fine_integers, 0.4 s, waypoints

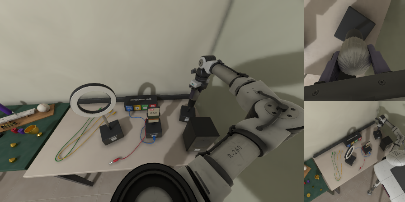R 777 -262 237, -2 -1 -100, 51 -86 0, 51. Base. Camera 254 2 683, 72 3 -70, 4 -100 0
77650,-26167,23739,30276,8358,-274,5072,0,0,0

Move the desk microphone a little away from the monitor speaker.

77589,-26027,24822,30226,8384,-147,4059,71,-55,1
